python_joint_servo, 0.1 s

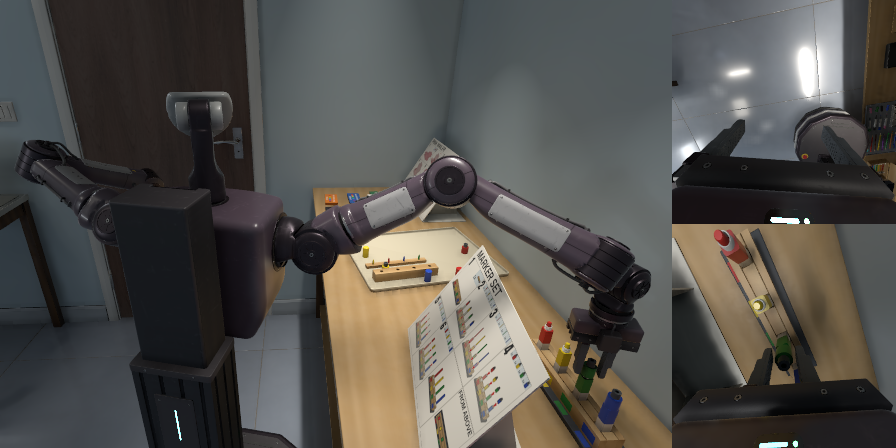R joints -7 125 -110 63 45 57 -55, 20 -792 117, 0 0 -100, -11 -99 0, 32. L joints -35 116 18 114 -64 12 128, 404 380 3, 0 0 -100, 0 -100 0, 110. Torso joints 582. Base. Camera -693 -390 706, 90 15 -41, 17 -98 2
right.servo_j([-0.119, 2.184, -1.915, 1.092, 0.794, 1.000, -0.965])
right.gripper.move(0.032)
left.servo_j([-0.607, 2.025, 0.318, 1.983, -1.116, 0.208, 2.238])
left.gripper.move(0.110)
torso.move(0.582)
base.move(0.000, 0.000, 0.000)

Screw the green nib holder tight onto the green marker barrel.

right.servo_j([-0.093, 2.208, -1.893, 1.125, 0.710, 1.010, -0.826])
right.gripper.move(0.016)
left.servo_j([-0.607, 2.024, 0.317, 1.982, -1.116, 0.208, 2.237])
